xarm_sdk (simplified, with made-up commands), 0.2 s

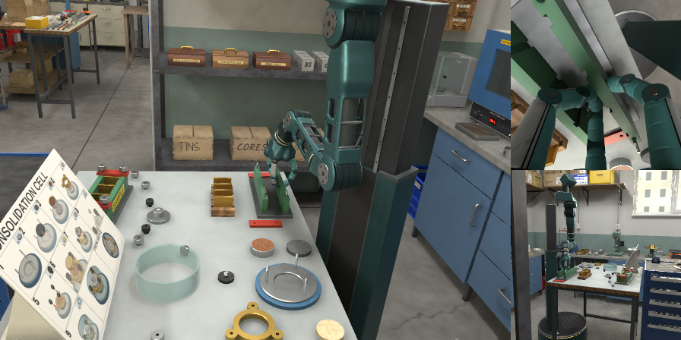R -18 -261 899, -3 1 -100, 11 99 0, 7, tips 0 -6 149, 20 12 152, -5 3 151. Base. Camera 935 611 1538, -63 -65 -42, -74 67 7
arm.set_servo_cartesian([-17.5, -261.0, 898.6, 179.8, -1.8, 174.0])
arm.set_gripper_position(38)
arm.move_thumb(0.0, -5.5, 149.0)
arm.move_index(20.3, 11.7, 151.7)
arm.move_middle(-5.1, 2.9, 151.3)
base.move(0.0, 0.0, 0.0)

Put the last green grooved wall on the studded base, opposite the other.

arm.set_servo_cartesian([-17.4, -260.0, 898.0, 179.5, -1.8, 174.0])
arm.set_gripper_position(168)
arm.move_thumb(0.0, 16.3, 133.2)
arm.move_index(-15.2, -9.3, 124.8)
arm.move_middle(26.8, -15.5, 119.4)
base.move(-0.1, 0.0, 0.0)
